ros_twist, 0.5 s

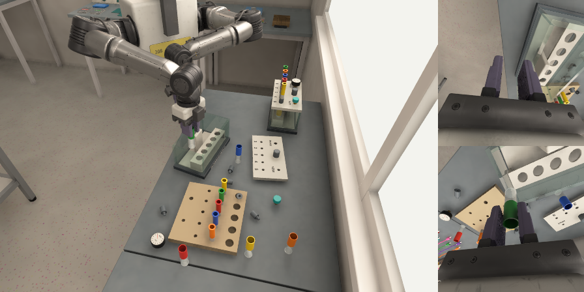R 636 -201 201, 0 -1 -100, -34 94 -1, 21. L 446 -133 178, 1 0 -100, 85 53 0, 26. Base. Camera 1248 -497 739, -62 41 -67, 55 84 1

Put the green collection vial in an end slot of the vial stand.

right_twist: {linear: {x: -0.007, y: 0.042, z: -0.103}, angular: {x: 0.00, y: 0.02, z: -0.04}}
right_gripper: {position: 0.018}
left_twist: {linear: {x: -0.004, y: 0.000, z: 0.001}, angular: {x: 0.00, y: 0.00, z: 0.00}}
left_gripper: {position: 0.026}
cmd_vel: {linear: {x: 0.000, y: 0.000}, angular: {z: 0.000}}
